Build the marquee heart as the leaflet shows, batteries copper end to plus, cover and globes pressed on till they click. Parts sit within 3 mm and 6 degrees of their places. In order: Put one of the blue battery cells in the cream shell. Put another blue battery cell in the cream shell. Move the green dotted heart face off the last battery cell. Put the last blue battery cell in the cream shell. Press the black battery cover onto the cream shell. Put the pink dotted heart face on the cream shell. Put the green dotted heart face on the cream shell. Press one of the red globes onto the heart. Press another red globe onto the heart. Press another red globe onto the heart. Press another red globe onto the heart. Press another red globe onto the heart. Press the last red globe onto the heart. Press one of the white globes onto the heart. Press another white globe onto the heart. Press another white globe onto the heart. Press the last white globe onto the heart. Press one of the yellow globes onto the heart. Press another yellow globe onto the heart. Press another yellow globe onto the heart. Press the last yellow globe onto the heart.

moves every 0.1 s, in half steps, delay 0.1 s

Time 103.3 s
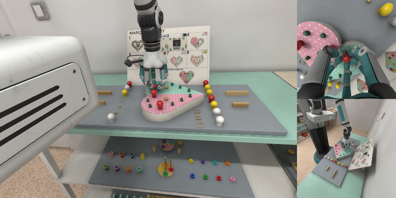C531 R500573398500600501553499585025t500480645i520494645m512517645r489517645l481494645e477426343

R472456528500504500500t500498501i502499501m501501501r499501501l497499501
R447468554500506500500t500498501i502499501m501502501r498502501
R433484569500506500500t500497501i502499501
R432492571500506502500t500498501m501502501l498500501
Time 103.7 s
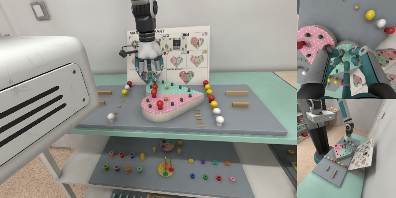C531 R494565404500600501555499583028t500478646i521493646m513518645r488518646l479493646e472423343

R434498570500506502500
R434500570500506500500
R433510569500506500500
R437520566500506502500
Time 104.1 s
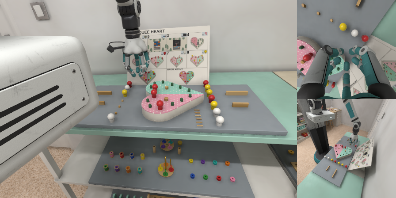C531 R479565420500600500559500581032t500476647i523493646m514519646r486520646l477493647e464429349

R453536551502504502500
R468544533502504500500
R484538515
R496526503
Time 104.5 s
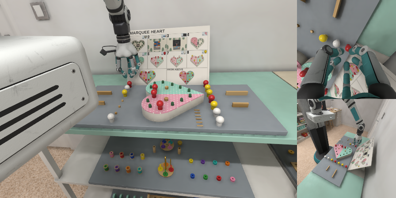C531 R468572432500600500562500578032t500476647i523493646m514519646r486520646l477493647e459440357

hold
R502502498
hold
hold
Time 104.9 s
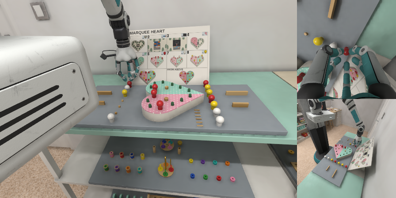C531 R468576432500600500562500578032t500476647i523493646m514519646r486520646l477493647e459443358

R499516496
R499532496
R499532496
R500520498t500502500i499500500m499499500r500499501l502501500
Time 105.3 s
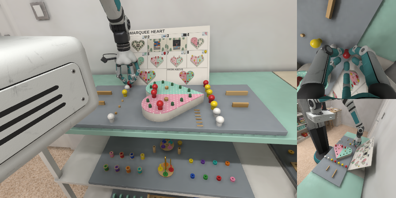C531 R468579432500600500562500578032t500476647i523493646m514519646r486520646l477493647e459446359

R502508498t500505500i495501500m497496500r502496501l505502500
R502502498i492503500m495493500r504494500
R502502498t500505500i495502500m497496500r503495500l506502500
R500502498t500505500i495502500m497496500r504495500l506501500
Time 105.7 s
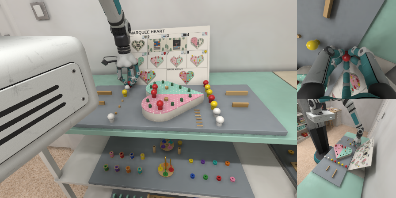C531 R468583432500600500562500578023t500480647i518494647m511516647r488516647l481494647e459448360

R499502496t500505497i493502496m496494496r505494496l508502496
R499504496t500515491i478507486m487481486r514481485l522507485
Rt500524483i467511473m479471473r521471472l534510472
R501500496t500526482i465511471m478470471r522470470l535511470
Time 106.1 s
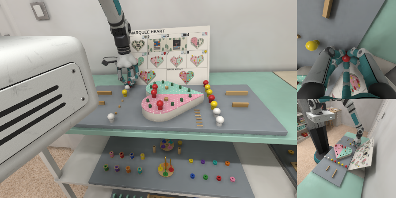C531 R468583432500600500562500578019t500482646i516495646m510514646r490514646l483495646e459448360

Ri465511470m478471470l535511470
Rt500523484i468511474m479473474r520472474l533509474
Rt500518489i475509482m483479482r516478482l526507482
hold
R500498498l527507481
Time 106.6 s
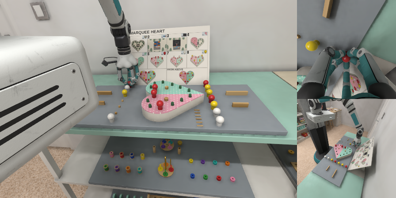C531 R468583432500600500562500578018t500483645i515495646m510513646r490514646l483495646e459448360

Rr517478481
R500494498
R502474498
R506448497
R519426491
R536418485
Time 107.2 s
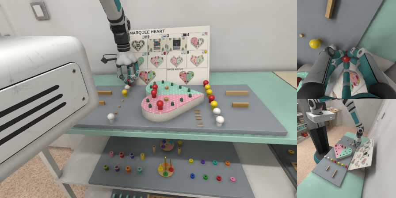C531 R468578432500600500562500578018t500483645i515495646m510513646r490514646l483495646e459445358

R559428477m482480482l527506481
R578448470t500519488i473510480m481478480r518476479l529507479
R590472466t500521487i472510479m480477479r519475478l530507478
R594486464
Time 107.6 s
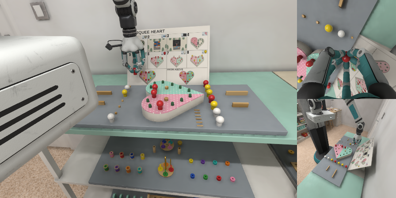C531 R480564428500600501562499578018t500483645i515495646m510513646r490514646l483495646e464434352

R596496464
R594500464
R582504468
R567506474
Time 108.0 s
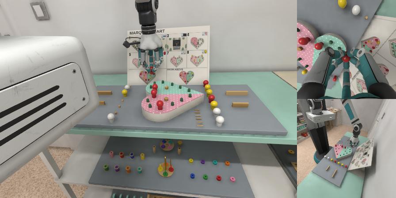C531 R497562422500600500562500578018t500483645i515495646m510513646r490514646l483495646e474432348

R542510484
R519514491500500500500
R505510495
hold
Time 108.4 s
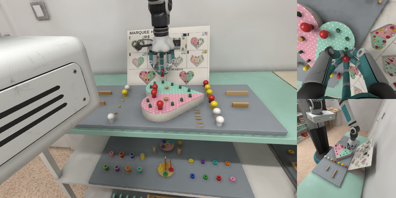C531 R509565417500600500562500578018t500483645i515495646m510513646r490514646l483495646e480434347

hold
hold
R500514500
R500532500500500498500m479478478r519475477l531507477
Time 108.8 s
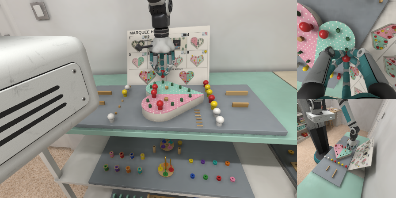C531 R510566417500600500562500578018t500483645i515495646m510513646r490514646l483495646e480434348

R500538498
R500534498
R500530498t500518488i475509482m481480481r518478480l528506480
R501524496
